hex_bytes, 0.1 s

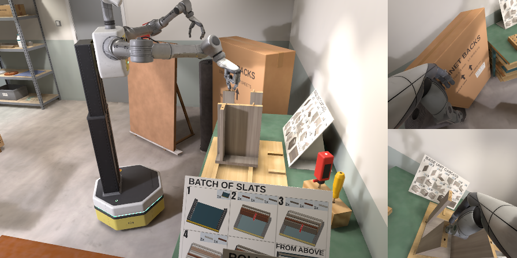R 179 447 1341, 0 100 0, 88 1 -47, 0, tips 17 40 135, 17 65 136, 7 48 73, -11 44 65. L 4 322 2194, -17 98 -3, -98 -17 -3, 67, tips 12 -9 134, 25 -93 135, 7 -93 136, -12 -93 132. Base. Camera 1509, -1 45 89, 100 3 0

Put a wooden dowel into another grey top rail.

800800800800800800EC27FE7EC7FB80080080080080180D8007FA81F800800800800800800597800800800800800800800800800800800800800800800
